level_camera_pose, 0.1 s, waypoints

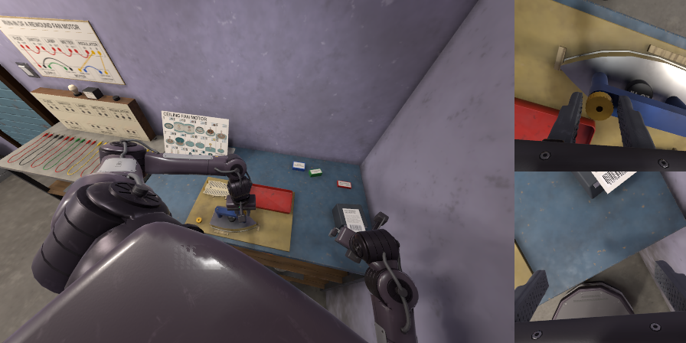R 306 600 170, 20 94 28, 81 0 -59, 110. L -62 696 328, 0 100 0, -100 0 -3, 36. Head 36 51. Camera 837, 0 78 63, 100 0 0
R576650292520594528581500441110 L484674332500600500400500497036 E500500

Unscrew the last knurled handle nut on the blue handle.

R576650293520594527581500441110 L484674332500600500400500498036 E495502
